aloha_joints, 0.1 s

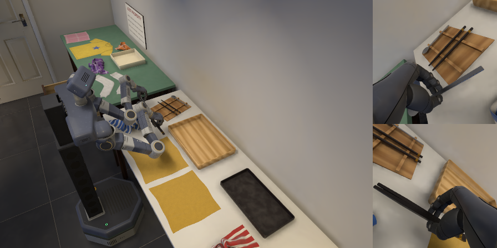R joints 16 66 -71 105 32 -103 69, 478 -16 893, 0 0 -100, 100 0 0, 11, tips 15 31 124, 23 57 125, 6 57 125, -10 43 56, -22 42 51. L joints -31 68 69 108 -39 -99 -58, 500 295 911, 0 0 -100, -100 0 0, 5, tips 15 -36 124, 24 -55 126, 7 -56 125, -11 -43 56, -22 -42 51. Torso joints 486. Base. Camera -60 -1353 2159, 38 65 -66, 87 -50 0
[-0.547, 1.182, 1.207, 1.890, -0.678, -1.720, -1.018, 0.05, 0.015, -0.036, 0.124, 0.024, -0.055, 0.126, 0.007, -0.056, 0.125, -0.011, -0.043, 0.056, -0.022, -0.042, 0.051, 0.287, 1.148, -1.240, 1.838, 0.560, -1.793, 1.197, 0.12, 0.015, 0.031, 0.124, 0.023, 0.057, 0.125, 0.006, 0.057, 0.125, -0.010, 0.043, 0.056, -0.022, 0.042, 0.051, 0.486, 0.000, 0.000, 0.000]

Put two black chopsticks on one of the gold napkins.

[-0.547, 1.182, 1.206, 1.892, -0.678, -1.721, -1.019, 0.00, 0.017, -0.053, 0.118, 0.022, -0.046, 0.122, 0.006, -0.048, 0.122, -0.011, -0.043, 0.055, -0.022, -0.042, 0.051, 0.287, 1.149, -1.240, 1.839, 0.560, -1.794, 1.197, 0.00, 0.016, 0.045, 0.120, 0.022, 0.050, 0.122, 0.006, 0.051, 0.122, -0.010, 0.043, 0.056, -0.021, 0.042, 0.051, 0.486, -0.003, -0.005, 0.000]
